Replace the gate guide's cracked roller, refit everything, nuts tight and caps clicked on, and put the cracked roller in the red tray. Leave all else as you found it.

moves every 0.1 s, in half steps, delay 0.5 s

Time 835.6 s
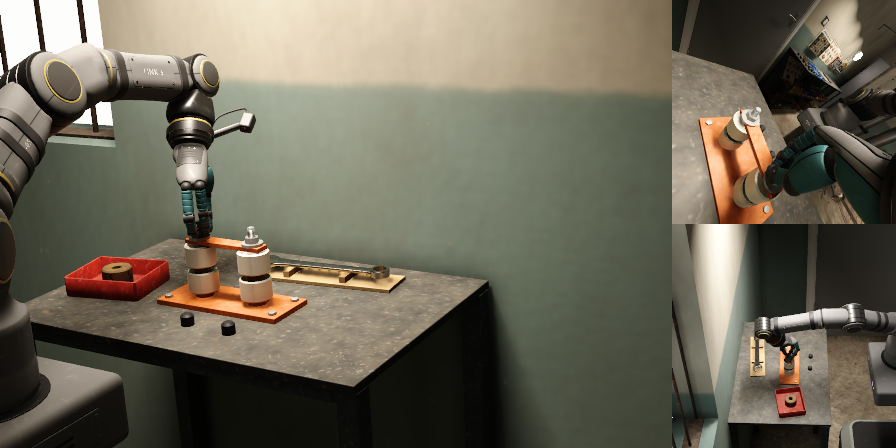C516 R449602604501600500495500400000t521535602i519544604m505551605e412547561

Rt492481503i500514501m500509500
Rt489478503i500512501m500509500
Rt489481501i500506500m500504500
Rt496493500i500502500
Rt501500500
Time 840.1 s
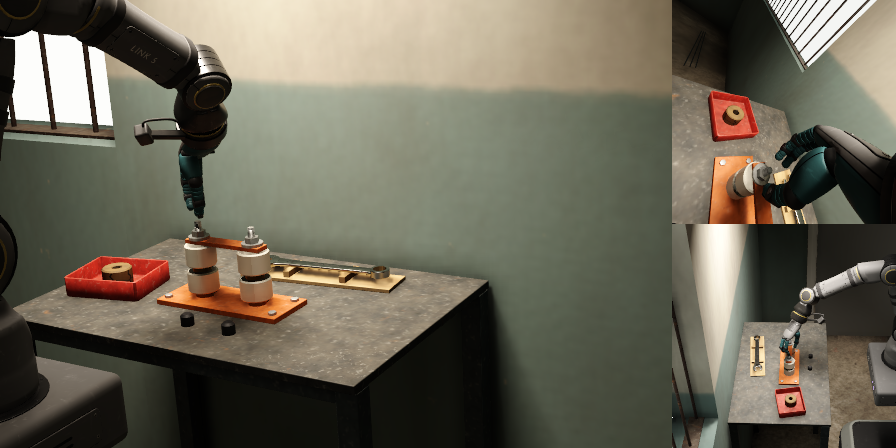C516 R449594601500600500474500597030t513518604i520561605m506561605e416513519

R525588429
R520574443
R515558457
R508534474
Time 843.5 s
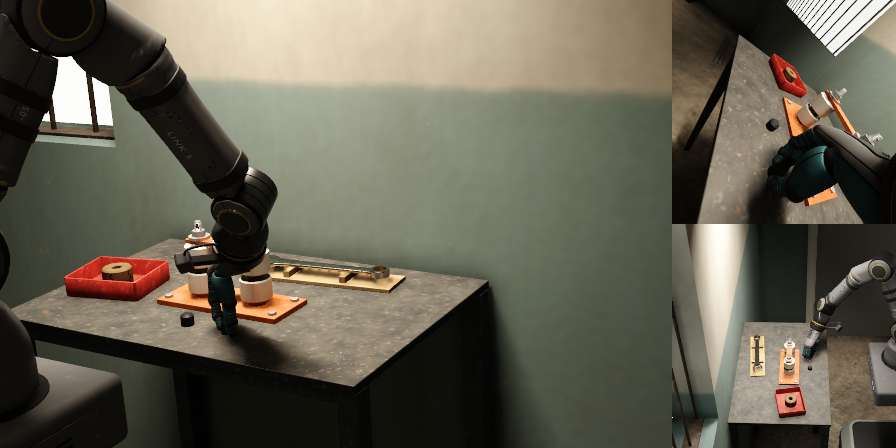C516 R459626572500600500468500595012t513527604i520552605m506551605e431518518

R513390535
R515398541500508500500
R518412549500520500500
R523438558500540500500
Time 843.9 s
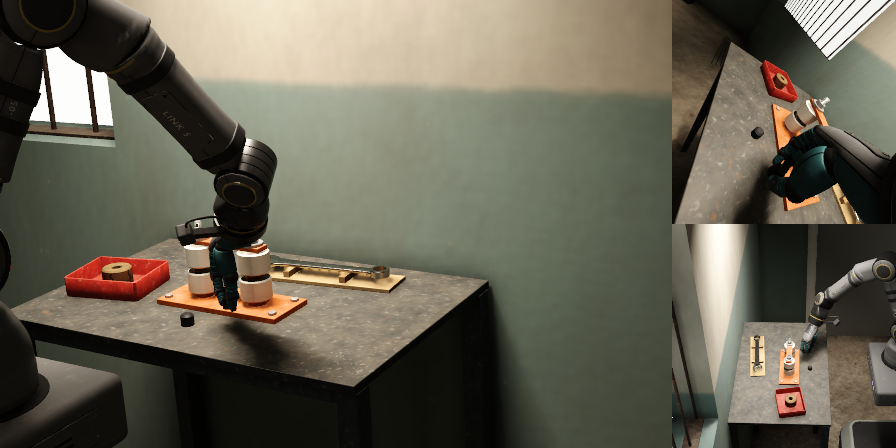C516 R460614575500600500467500595012t513527604i520552605m506551605e425515516

R525466564500560500500
R523492558501574502500
R516508543503582500500
R509516526503576500500
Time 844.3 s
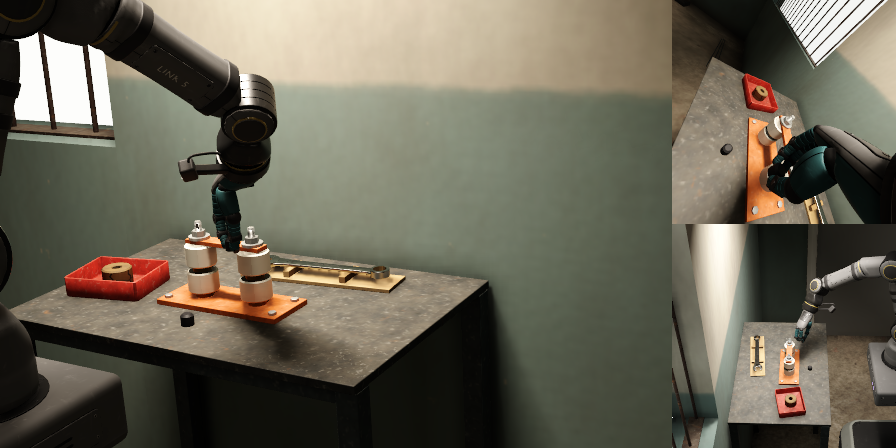C516 R462599581500600500469500595012t513527603i520552605m506551605e420513514

R504516512502560499500
R502512506502538499500
R501506502500520500500
R503502500500508500500
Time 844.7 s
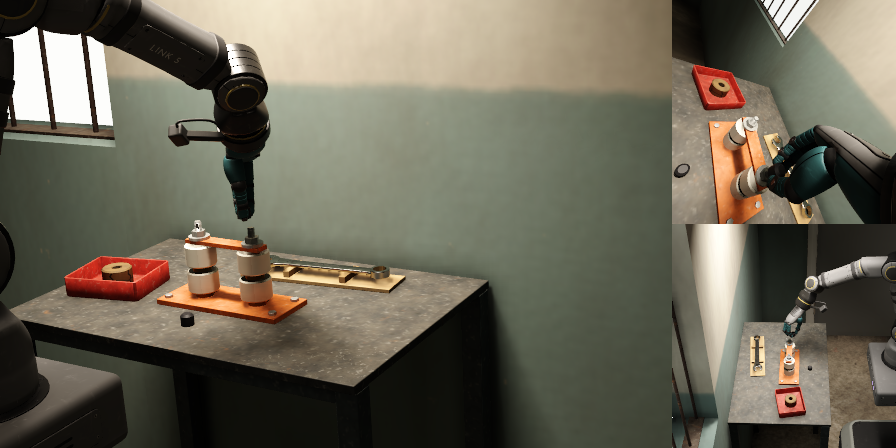C516 R466593590500600499502501600011t513527603i520552605m506551605e418513515

hold
hold
hold
R500500500
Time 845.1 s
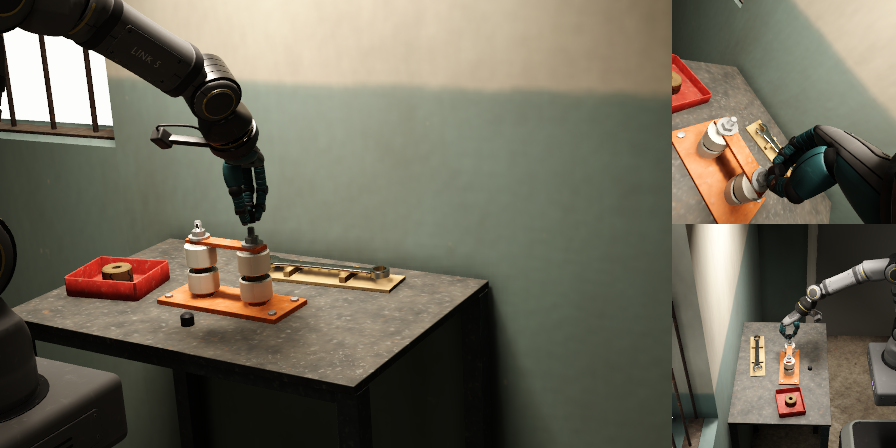C516 R466595593500600500534500594011t513527603i520552605m506551605e415512515

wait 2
R500502497t499504500m500497499
R500504497
R500508497
R500510497
R500512497
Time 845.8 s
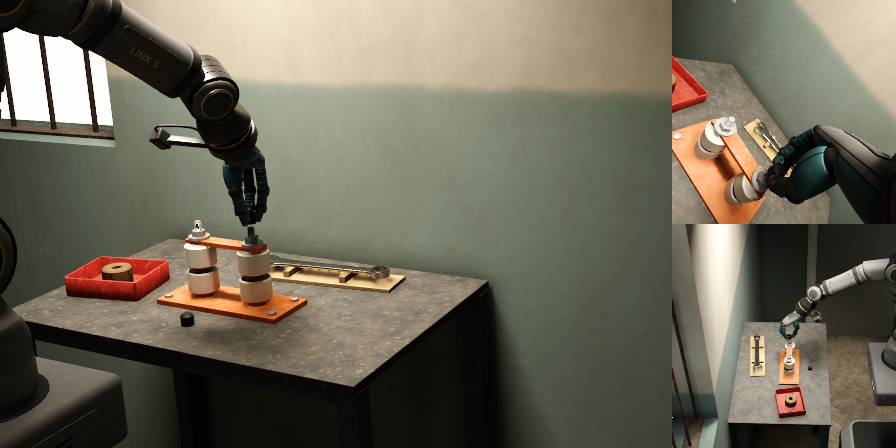C516 R466596593500600500535500594011t513527603i520552605m506551605e414512515

R502512499t501506498
R500512500
hold
hold
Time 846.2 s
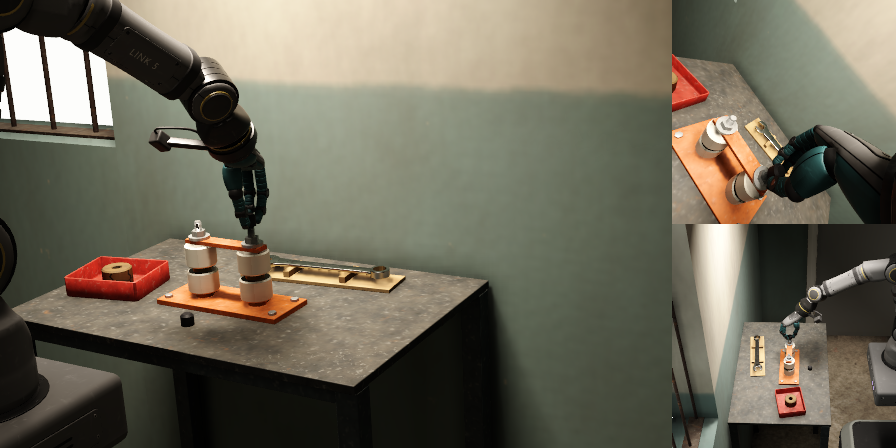C516 R466596592500600500535500594012t512527604i519551605m506551605e414512515

hold
hold
hold
Rt500502500i500498500m500498500
